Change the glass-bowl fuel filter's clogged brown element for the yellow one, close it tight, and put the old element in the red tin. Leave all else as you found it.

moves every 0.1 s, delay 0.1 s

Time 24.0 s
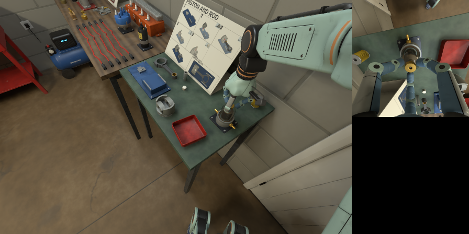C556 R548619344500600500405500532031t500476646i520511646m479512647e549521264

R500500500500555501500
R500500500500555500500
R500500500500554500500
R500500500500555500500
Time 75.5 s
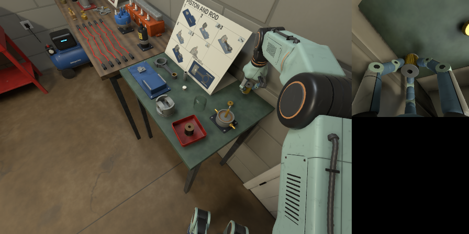C556 R583637387513598512411507544032t500477646i521512647m478513646e560557296

R499480498
R497468496500499500500
R491463489500496500500
R483467478500493500500
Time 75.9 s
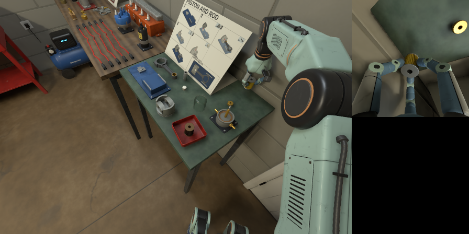C556 R585623383513598512409507542032t500477646i521512647m478512646e563548290

R476474469500490500500
R471481464499487500500
R470485462499486500500
R469486461499487500500
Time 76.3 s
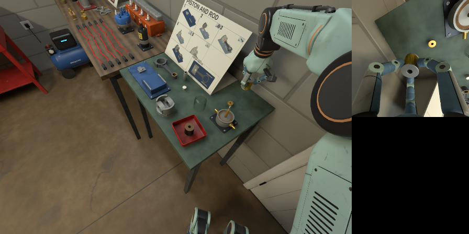C556 R569616370511598515403507525032t500477646i521512647m478512646e554531277

R469486461499487500500
R469486462499486500500
R471486463499487500500
R472486464500487501500
